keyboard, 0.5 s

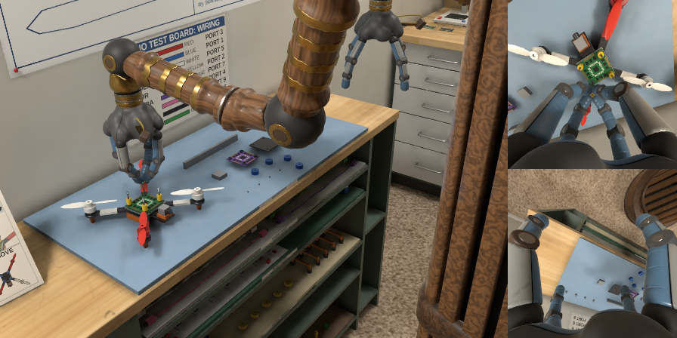R 324 537 1479, 0 100 0, -83 0 -55, 195, tips 0 -110 179, 109 0 179, 0 109 179, -109 0 179. L -287 632 1114, 0 100 0, -35 0 -94, 6, tips 0 13 178, 13 0 178, 0 -13 178, -13 0 178. Base. Camera 1598, -2 49 87, 100 3 0

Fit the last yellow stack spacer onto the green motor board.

L> f5 s1 x6
